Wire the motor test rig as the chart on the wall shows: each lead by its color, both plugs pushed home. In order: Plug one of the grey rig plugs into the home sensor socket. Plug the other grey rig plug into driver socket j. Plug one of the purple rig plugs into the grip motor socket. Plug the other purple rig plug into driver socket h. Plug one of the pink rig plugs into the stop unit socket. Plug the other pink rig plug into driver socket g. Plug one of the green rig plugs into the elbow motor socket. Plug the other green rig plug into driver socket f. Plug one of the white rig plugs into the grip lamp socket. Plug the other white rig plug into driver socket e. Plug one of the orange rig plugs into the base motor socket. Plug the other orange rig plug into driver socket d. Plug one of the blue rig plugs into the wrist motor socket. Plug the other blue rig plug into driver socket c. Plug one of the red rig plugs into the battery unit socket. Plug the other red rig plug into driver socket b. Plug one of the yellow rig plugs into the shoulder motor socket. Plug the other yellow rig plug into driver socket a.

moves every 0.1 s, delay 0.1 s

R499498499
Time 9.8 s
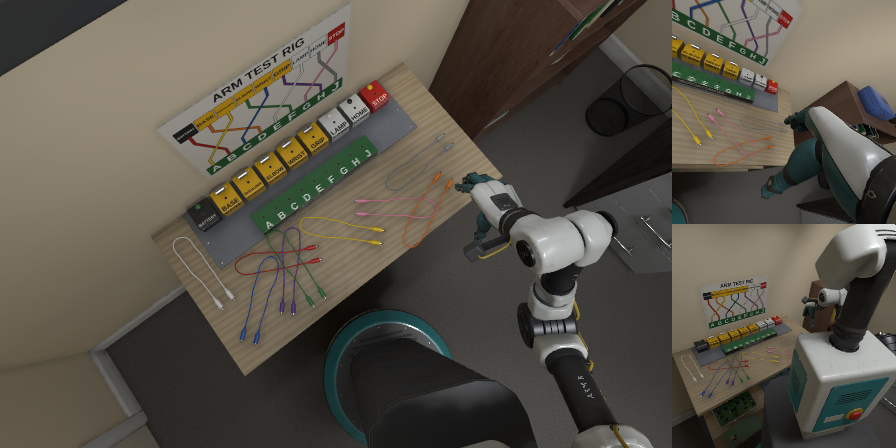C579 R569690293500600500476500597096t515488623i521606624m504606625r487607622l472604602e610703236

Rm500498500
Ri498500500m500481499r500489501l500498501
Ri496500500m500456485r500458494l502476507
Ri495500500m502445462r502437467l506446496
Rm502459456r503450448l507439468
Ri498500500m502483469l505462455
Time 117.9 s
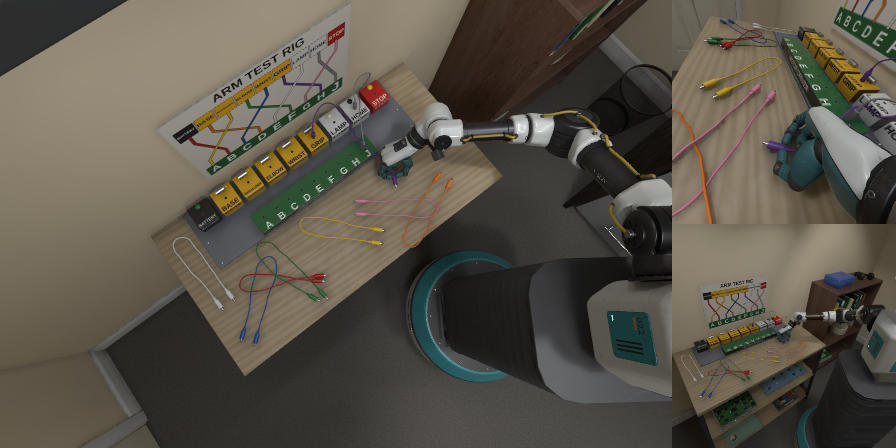C579 R543773339505591460401500489002t518534606i519557609m506545563r490543556l478541551e641710346

Rt500496501i499506499m500499506r501496505l501498507
R501498499t499494500i498509499m500498508r500498508l501498504
Rm500499508l500499503
Rm500500505l500500502
Ri500501500r500500502
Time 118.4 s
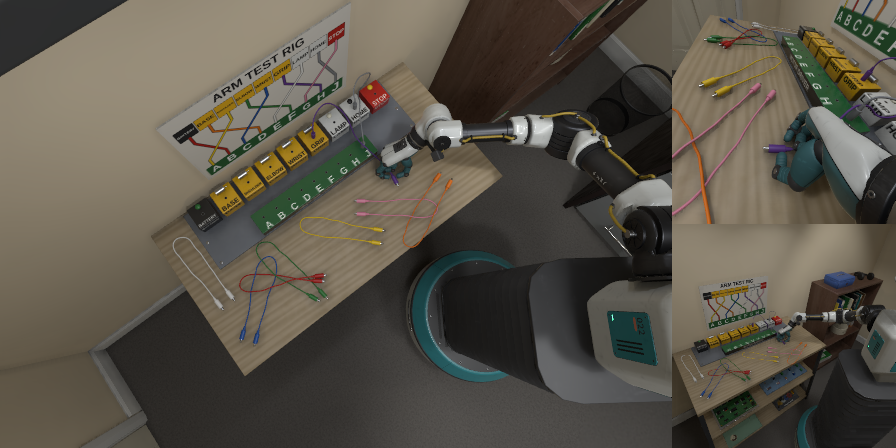C579 R543774339505591460401500489011t517529607i517565608m506543573r490540564l478540557e641710346

Rm500501501l501500502
R500495499
R500488499
R501479499
R501470499
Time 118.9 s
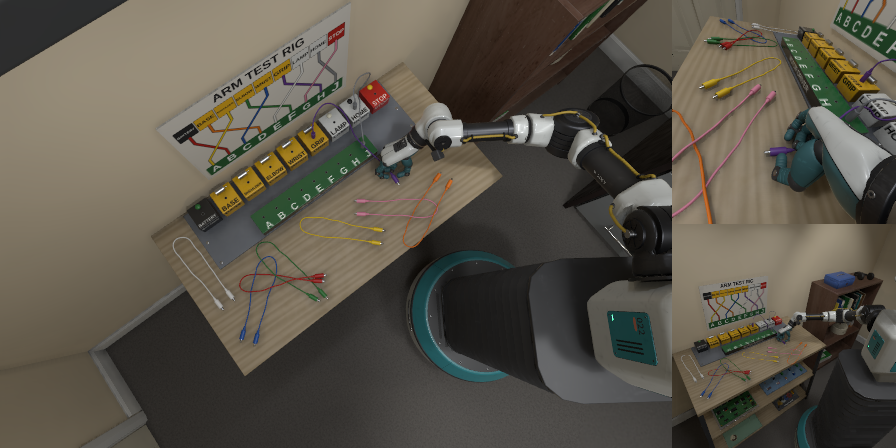C579 R543771339505591460401500489012t517528607i518566608m506544574r490540566l479540559e642707348

R501470499
R500482499
hold
hold
hold
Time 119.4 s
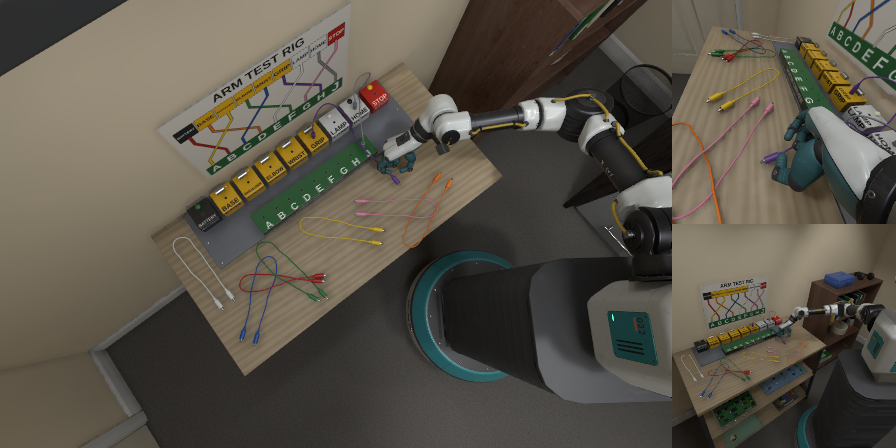C579 R543762339505591460401500489012t517528607i518566608m506544574r490540566l479540559e642699352

hold
hold
R501490505497500500500
R500484511494500499500
R500490514491500499500
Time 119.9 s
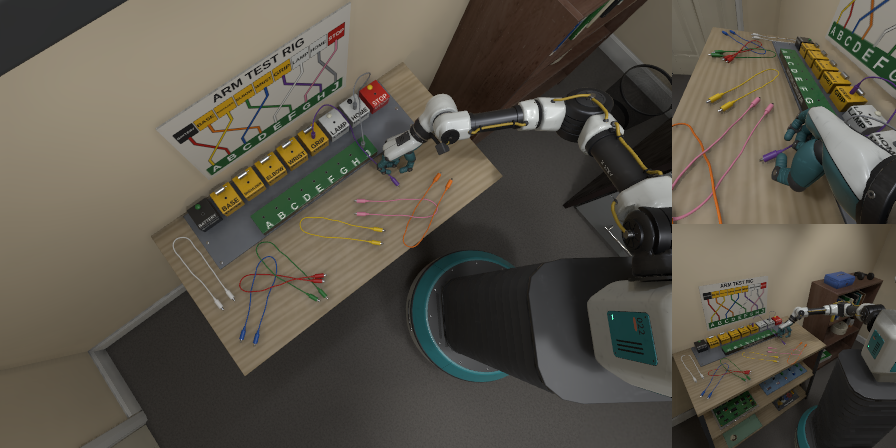C579 R543760340505590457401500489012t517528607i518566608m506544574r490540566l479540559e642696354

R500503510490500499500
R501508503493500500500
R501506498497500500500
hold
R501500498
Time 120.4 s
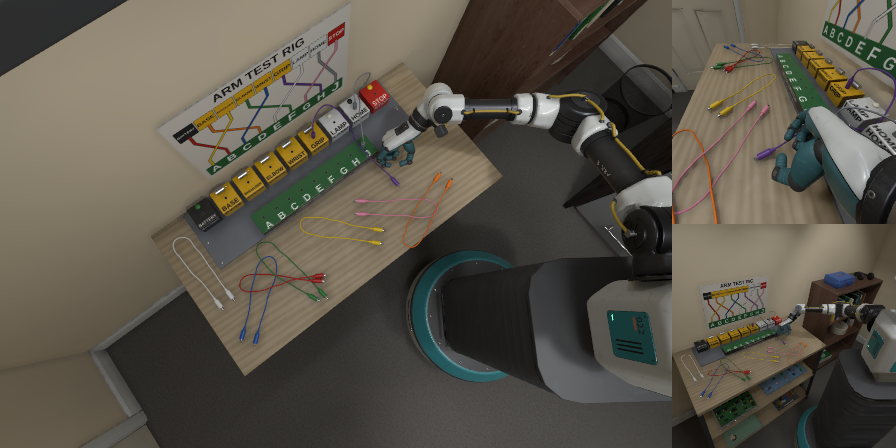C579 R543762343506585447401500489012t517528607i518566608m506544574r490540566l479540559e639701351

hold
hold
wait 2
R500498500
hold
hold
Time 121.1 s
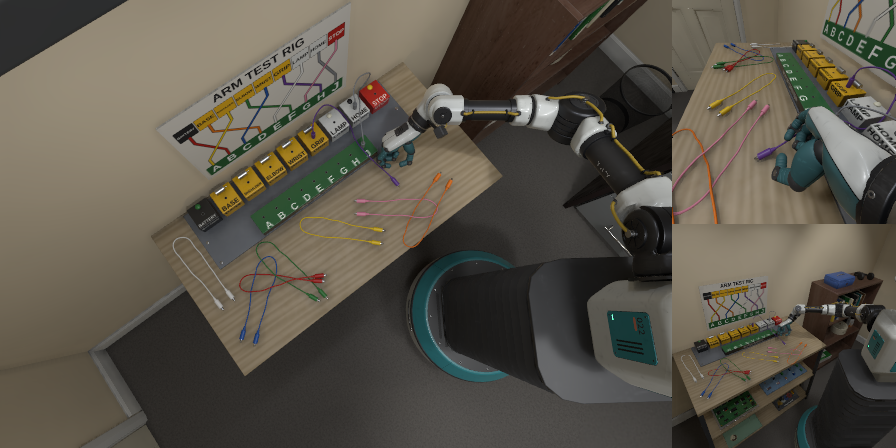C579 R543762343506585448401500489012t517528607i518566608m506544574r490540566l479540559e639701351

hold
R501500497501493500500
R501502495501486500500
R500503493501482501500
R499503493501482501500
R500503493501482500500
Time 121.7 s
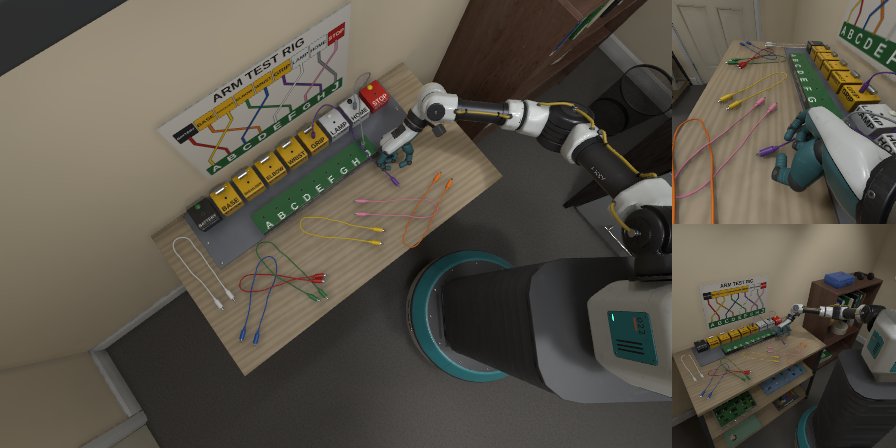C579 R543764342515586451404499471012t517528607i518566608m506544574r490540566l479540559e631708346

R500503493502482500500
R501503493502482501500
R501503493502482501500
R501503493501482500500
R501502493501481500500
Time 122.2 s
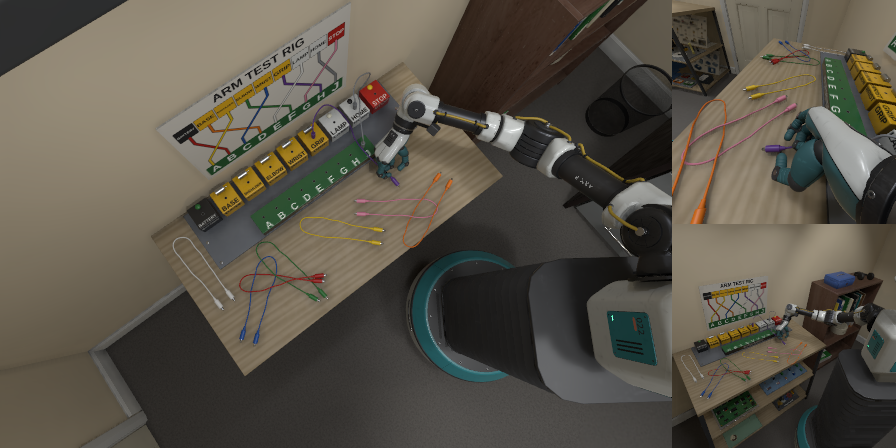C579 R544766339528587460418499442012t517528607i518566608m506544574r490540566l479540559e616713337

R501502493502482501500
R501503493502483501500
R502509493501489500500
R502515493
R502518495
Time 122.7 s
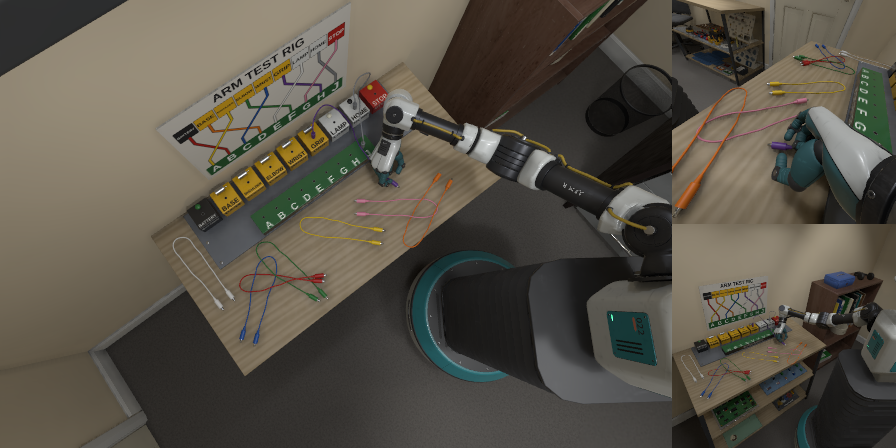C579 R544770337537588469436500423012t517528607i518566608m506544574r490540566l479540559e605713330

R502515497
R502509498
Rl500499501
Rt499505501i500496501
R502503499
